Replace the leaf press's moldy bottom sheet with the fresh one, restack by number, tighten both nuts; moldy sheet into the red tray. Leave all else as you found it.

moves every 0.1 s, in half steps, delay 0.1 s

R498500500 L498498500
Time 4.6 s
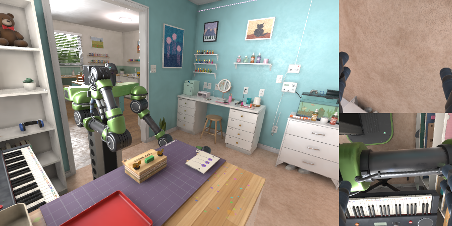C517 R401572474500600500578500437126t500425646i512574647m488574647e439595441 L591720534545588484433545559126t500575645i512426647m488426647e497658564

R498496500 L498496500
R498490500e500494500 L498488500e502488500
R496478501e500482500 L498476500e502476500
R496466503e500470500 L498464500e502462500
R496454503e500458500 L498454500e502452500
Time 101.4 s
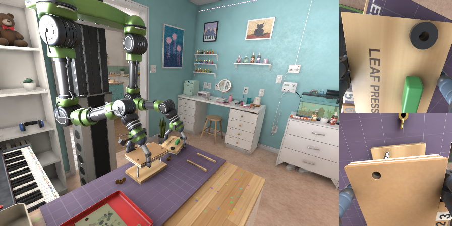C517 R471603411506600506424500565103t500441646i512561647m488561647e377567448 L514619480498600497591501459104t500561646i512440647m488440647e434566546

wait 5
R498498502
hold
hold
R498498502500498498500
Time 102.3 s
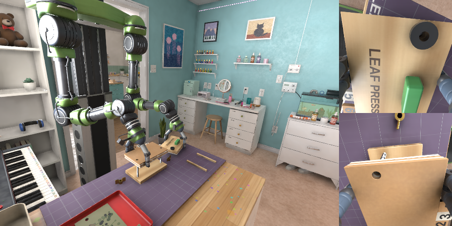C517 R471603411505600506424500565103t500441646i512561647m488561647e375567448 L514619480498600497591501459104t500561646i512440647m488440647e434566546

hold
hold
R498500502
R498504502
R498508502
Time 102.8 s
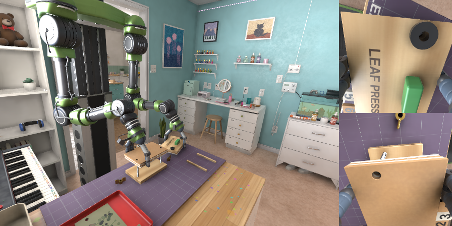C517 R471603411506600506424501564103t500441646i512561647m488561647e375567448 L514619480498600497591501459104t500561646i512440647m488440647e434566546

R498512500
R498516500
R498516500
R498516502
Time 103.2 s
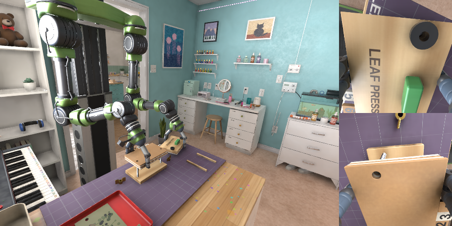C517 R471605411506600506424500564103t500441646i512561647m488561647e374567449 L514619480498600497591501459104t500561646i512440647m488440647e434566546

R498516502
R496516503
R498514500
R498514500
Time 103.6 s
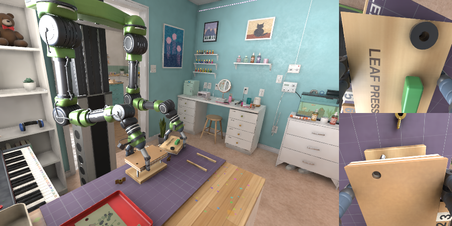C517 R471608412506600506424500564103t500441646i512561647m488561647e374567449 L514619480498600497591501459104t500561646i512440647m488440647e434566546

R498512500
hold
hold
hold
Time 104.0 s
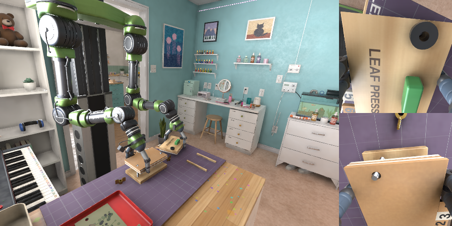C517 R470611411506600506424500564103t500441646i512561647m488561647e373567449 L514619480498600497591501459104t500561646i512440647m488440647e434566546

R498502502
R498508502
R498516502
R498524500
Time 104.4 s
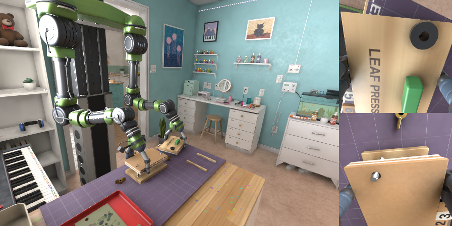C517 R471612412506600506424501564103t500441646i512561647m488561647e373567449 L514619480498600497591501459104t500561646i512440647m488440647e434566546

R498528500
R498530500
R498524502
R498520502
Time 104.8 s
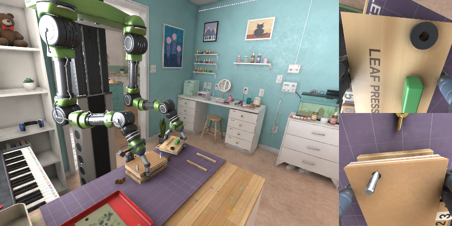C517 R470616411506600506424500564103t500441646i512561647m488561647e373567449 L514619480498600497591501459104t500561646i512440647m488440647e434566546

R498514502
R498510500t500523501i500481502m500482502
Rt500508501i500494501m500494501
Rt500499500i500501500m500501500
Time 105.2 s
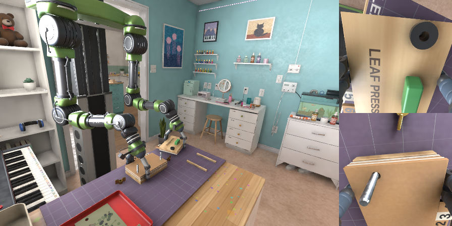C517 R471619412506600506424500564103t500441646i512561646m488561647e373567449 L514619480498600497591501459104t500561646i512440647m488440647e434566546

Rt500498500i500502500m500502500
Rt500497500i500502500m500503500
Rt500496500i500503500m500503500
Rt500491500i500506500m500507500
Rm500504500
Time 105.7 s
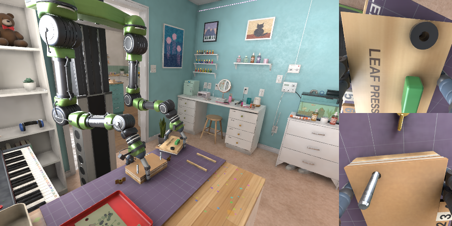C517 R470620411506600506424500564111t500437645i512565646m488566647e373567449 L514619480498600497591501459104t500561646i512440647m488440647e434566546

Rt500495500
Rt500499500
Lt500472501i500529501
hold
Ri500499501
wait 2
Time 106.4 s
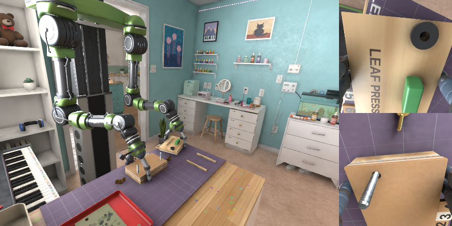C517 R470619411506600506424501564123t500429645i512570647m488570647e373567449 L514619480498600497591501459104t500562646i512441647m488441647e434566546

R498492502 L498490500
R498480502 L498482500
R498460500 L498466500
R498442500 L498452500
R498426498 L498440500
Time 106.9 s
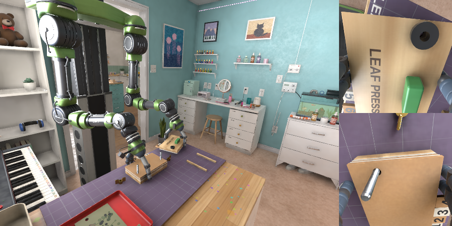C517 R470617412506600506424501564123t500429645i512569647m488570647e373567449 L514616480498600497591501459104t500562646i512441647m488441647e434566546

R495420497500502500500 L498436498
R486426488500508500500 L493442491
R472438478498514502500 L485452480500504500500
R456458464497522505500 L474468462500506500500
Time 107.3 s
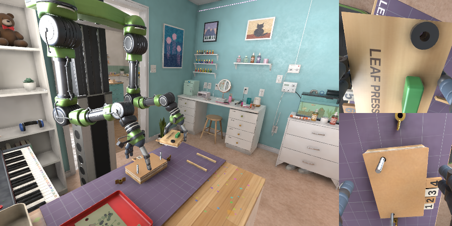C517 R470604411506600506425501566123t500429645i512569647m488570647e374567449 L514606479498600497591501459104t500562646i512441647m488441647e436567545

R442476452495528507500 L465482445500508500500
R435488443495534507500 L454490428500510502500
R432496442495534509500 L447496417498514502500
R439498447495530507500 L444498412500514502500
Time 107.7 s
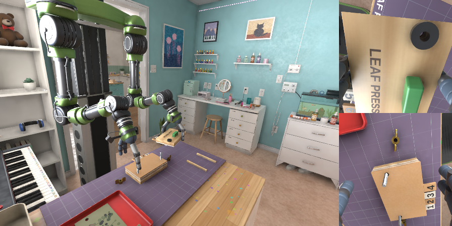C517 R461598403504600503435500576123t500429645i512569647m488570647e373567450 L509602471498600498589501455104t500562646i512441647m488441647e439567543

R449500457495526507500 L441498410498514500500
R465500471497518505500 L441496410498514500500
R479498485 L441496410498514500500
R489498494 L441498408500514502500
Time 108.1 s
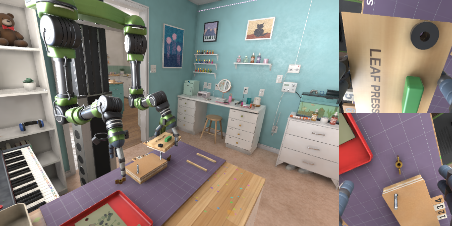C517 R453598394501600500449500586123t500429645i512569647m488570647e372566452 L499602455497600498585501448104t500562646i512441647m488441647e443567538

L441498408500514502500
L441498410500514502500
L444496414498514500500
L452496425498512500500
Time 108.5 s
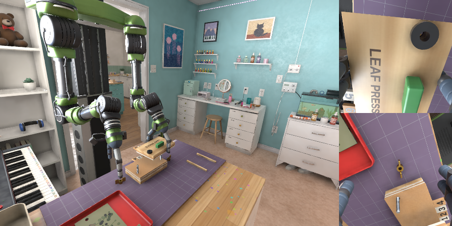C517 R451598393500600500450500587123t500429645i512569647m488570647e372566452 L490602438497600499580502441104t500562646i512441647m488441647e447567528

R500498502500502500500 L460496437498510500500
L471496456
L480496473498504500500
L490498487
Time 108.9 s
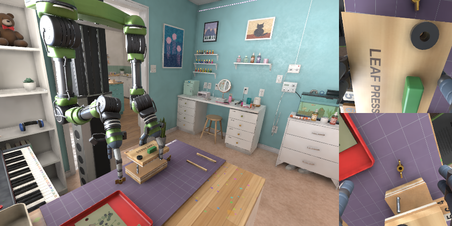C517 R451598393500600500451500587123t500429645i512569647m488570647e372566452 L483602426497600499577502436104t500562646i512441647m488441647e448565519

hold
hold
hold
hold
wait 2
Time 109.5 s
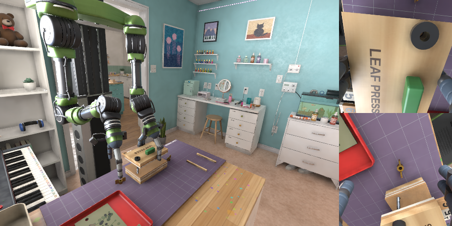C517 R451598393500600500451500587123t500429645i512569647m488570647e372566452 L481602424496600498576502435104t500562646i512441647m488441647e449565518

L501500504
L501504504
L498506502
L498510502
L498512502
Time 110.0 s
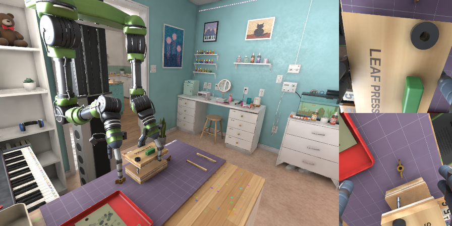C517 R451598393500600500451500587123t500429645i512569647m488570647e372566452 L482603424496600498576502435104t500562646i512441647m488441647e448565518

L498516502t500471501i500527501m500526501
L498514502
L498514502
L500512502
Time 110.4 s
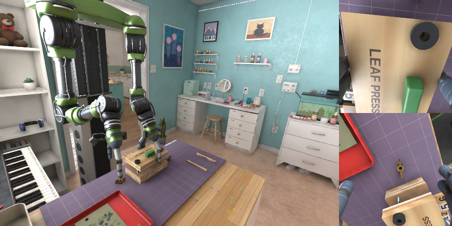C517 R451598393500600500451500587123t500429645i512569647m488570647e372566452 L481606424496600498576502435104t500562646i512441647m488441647e448565519

L500510502
L500506502
hold
hold
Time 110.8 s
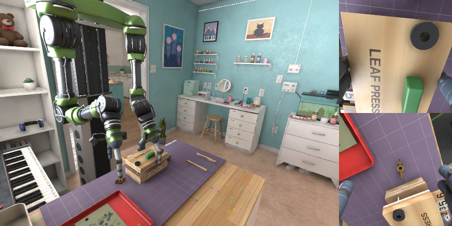C517 R451598393500600500451500587123t500429645i512569647m488570647e372566452 L482608424496600498576502435104t500562646i512441647m488441647e448565519

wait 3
L498500502
L498504502
L498508502
L498510502
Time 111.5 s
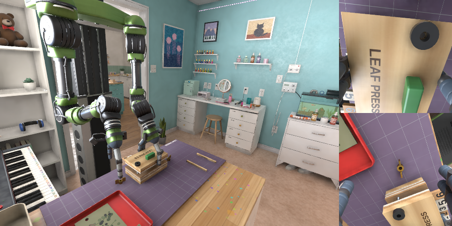C517 R451598393500600500451500587123t500429645i512569647m488570647e372566452 L482609424496600498576502435104t500562646i512441647m488441647e448565519

L498516502
L498522502
L500520502
L500516502500500500500t500478501i500520501m500519501
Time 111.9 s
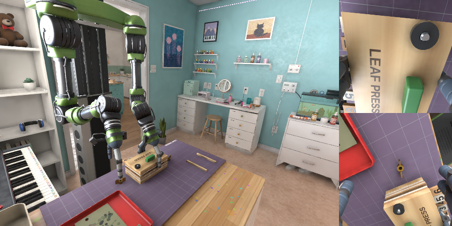C517 R451598393500600500451500587123t500429645i512569647m488570647e372566452 L481612424496600498576502435104t500562646i512441647m488441647e448565520

Lt500493501i500507501m500507501
Lt500501500i500499500m500499500
R498500502 Lt500502500i500498500m500498500
Lt500503500i500497500m500497500
Lt500504501i500497501m500497501
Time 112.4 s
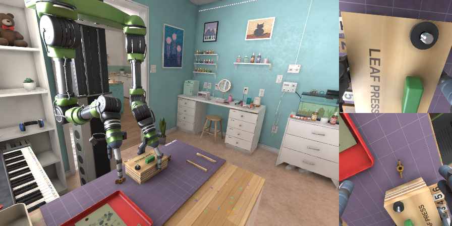C517 R451598393500600500451500587123t500429645i512569647m488570647e372566452 L482614424496600499576502435109t500564645i512438646m488438646e448565520

Lt500507500i500492500m500492500
Lt500505500i500494500m500494500
hold
hold
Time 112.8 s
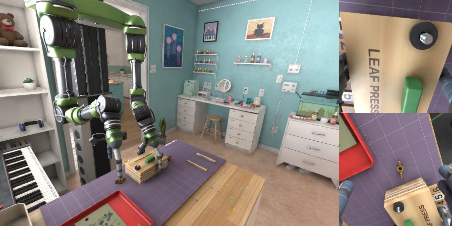C517 R451598393500600500451500587123t500429645i512569647m488570647e372566452 L482614424496600499576502435124t500571645i512430646m488430647e448565520

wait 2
R501500504t500509500i500493500m500492500 L498490502
R501502504t500512500i500489500m500488500 L498480502
R501508504t500512500i500489500m500489500 L498462502
R501512506500498500500t500512500i500490500m500489500 L500446502t500496500i500505500m500504500
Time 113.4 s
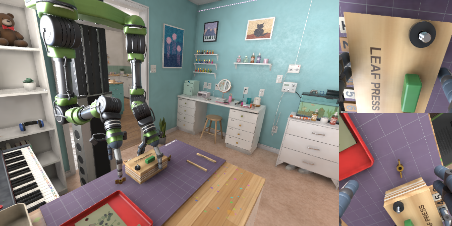C517 R452599393500600500451500587105t500438646i512561647m488561647e372566452 L482612424496600499576502435124t500571645i512430646m488430647e448565520

R501516506t500512500i500490500m500489500 L503440504t500488500i500512500m500512500
R503518508t500512500i500490500m500489500 L507444509500498500500t500488500i500512500m500512500
R503518508t500512500i500490500m500489500 L521460521502494500500t500489500i500512500m500511500
R503518508t500512500i500490500m500489500 L537474533502490498500t500489500i500512500m500511500
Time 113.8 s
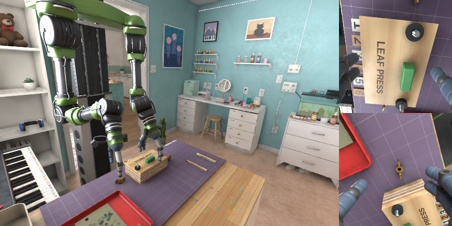C517 R452602394500600500450500587079t500452646i512550647m488548647e371566452 L482603425496600498576502436101t500560646i512441647m488441647e448565519

R501518508t500512500i500489500m500488500 L556488546502484498500t500488500i500512500m500512500
R501518508498498500500t500512500i500489500m500488500 L569496556502480498500t500489500i500512500m500512500
R503518508t500505500i500488500m500489500 L576498561502478498500t500489500i500512500m500512500
R503518508t500505500i500494500m500495500 L576500561501478496500t500488500i500512500m500512500
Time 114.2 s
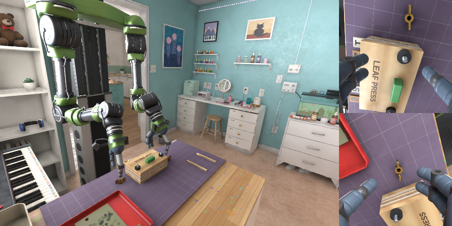C517 R452605395500600500450500586053t500466646i512537647m488535647e370566453 L492601433497600499582502443075t500547646i512455647m488454647e449566521

R503520508i500494500m500496500 L567502554501482496500t500488500i500512500m500512500
R501520508t500504499i500498499m500498499 L554510546501484496500t500488500i500510500m500511500
R501518508500498500500t500509497i500493498m500492498 L535522531t500494499i500505499m500505499
R501516506t500501500i500498500m500499500 L519534517500494498500t500497500i500503500m500503500
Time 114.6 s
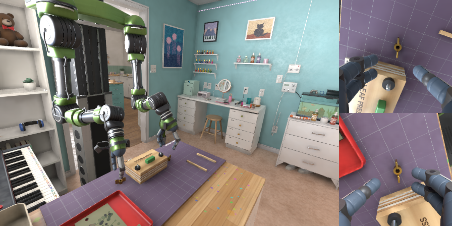C517 R453609396500600500449500586043t500470645i512531647m488530646e370566453 L503602442499600500588500453048t500533646i512468647m488468647e450566525

R501514504 L507542509t500494498i500505499m500505499
R501510504m500502501 L501544504t500485496i500511498m500511498
L498536502t500497500i500502500m500502500
Rt500499500 L498524502t500504502i500498501
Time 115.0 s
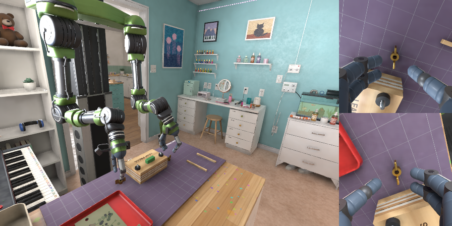C517 R453611397500600500449500586041t500471645i512529647m488529647e369566453 L505608443500600499589500454037t500526644i512473646m488473646e449566527

L498512502500500500500
hold
L500500500
hold
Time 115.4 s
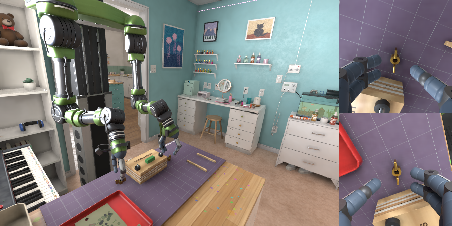C517 R453611397500600500449500586042t500470645i512529647m488529647e369566453 L505611444500600500589500454041t500530646i512472647m488472646e449566527

Lm500499500
R500500502t500504500i500495500m500496500 Lt500495499i500504500m500504500
R500504502t500505500i500494500m500495500 L498502502t500494499i500505500
R500508502500498498500t500505500i500494500m500495500 L498508502t500494500i500505500
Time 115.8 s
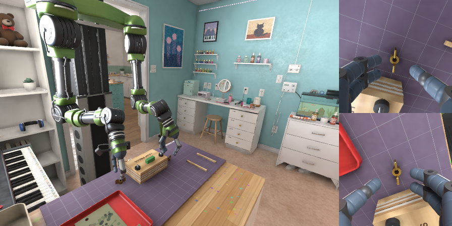C517 R454611397500600500449500586038t500472645i512528647m488527647e369566453 L505611443500600500589500454038t500528646i512473647m488473646e449566527

R500518502500496498500t500505500i500495500m500495500 L498520502t500495500i500505500m500504500
R498528502500496500500t500503499i500497499m500498499 L500530500500498500500t500499500i500501500m500501500
R498536500500496500500t500506499i500495499m500495499 L500534500t500495498i500504499m500504499
R500534500500496500500t500501500i500498500m500499500 L500534500t500499500i500501500m500500501
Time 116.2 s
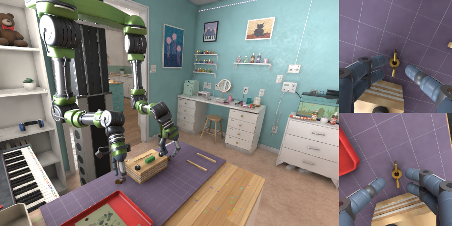C517 R454615397500600500447500585027t500477645i512522647m488522646e369566453 L505615443500600500589500455029t500523645i512478647m488477646e449566527

R500530502500496500500t500504499i500496499m500497499 L500528500t500496499i500503499m500503499
R500522502t500499501i500501501m500500501 L498524500t500494499i500505499m500504499
R500516502 L498516500t500500501i500501500m500501500
R498510502t500498501m500501501 L498510502t500503501i500499501
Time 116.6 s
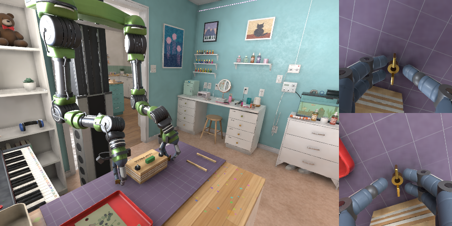C517 R454620397500600500445500584023t500480645i512520646m488520646e368566453 L505620443500600500589500455020t500518644i512481646m488480645e449566527

Ri500501500
hold
Rt500505500i500494500m500495500 Lt500496500i500504500m500504500
Ri500495500 Lt500496500
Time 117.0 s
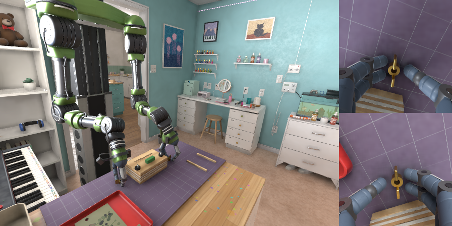C517 R454621397500600500445500584025t500478646i512520647m488521647e368566453 L505621443500600500589500455024t500521645i512480646m488479646e449566527

Rt500505500m500495500 Li500505500m500504500
Rt500505500i500494500m500494500 Lt500496500i500505500m500504500
Rt500505500i500494500m500495500 Lt500496500i500505500m500504500
Rt500505500i500493499m500495500 Li500506500m500504501
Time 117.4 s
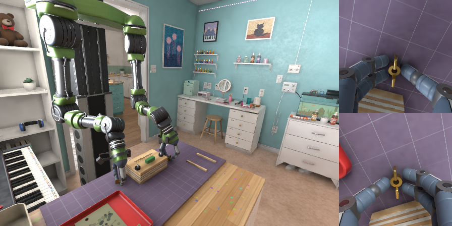C517 R454621397500600500445500584015t500484646i512518647m488515647e368566453 L505621443499600500589500455016t500516645i512482647m488484646e449566527

Rt500505500i500492499m500494500 Lt500496500i500506499m500504500
Rt500505500i500492499m500494500 Lt500498500i500507499m500505500
Rt500500499m500494500 Lt500501500i500507499m500500499
Rt500503498i500495498m500498498
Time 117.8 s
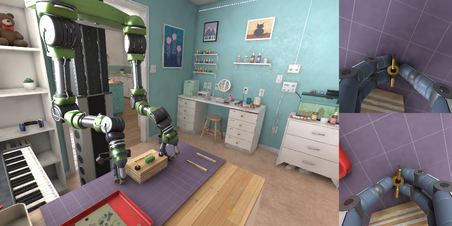C517 R454621397500600500445500584007t500488646i512516648m488510648e369566453 L505621443499600500589500455010t500513645i512486647m488486647e449566527

Rt500507497i500492497m500496497 L500502500t500499500i500501500m500502499
Rt500511496i500491496m500495497 Lt500495499i500502499m500505499
Ri500490496m500494497 Lt500491497i500505498m500508498
Rm500493497 Lt500489496i500507497m500509497
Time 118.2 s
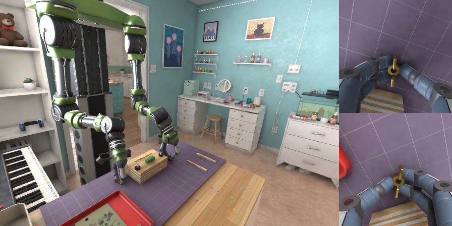C517 R454621397500600500445500584005t500490645i512516647m488509646e369566453 L505621443500600500589500455009t500513645i512488647m488487647e449566527

Ri500489496 Lt500490496
hold
hold
R500492500 L498492502
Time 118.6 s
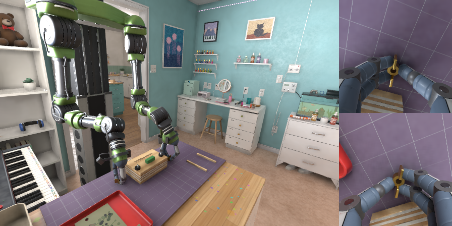C517 R454621397500600500445500584005t500490645i512516647m488509646e369566453 L505621443500600500589500455006t500512645i512489646m488488646e449566527

R500484500 L498482502
R500468500 L498466500
R498454502 L498454500
R498438502 L498440500
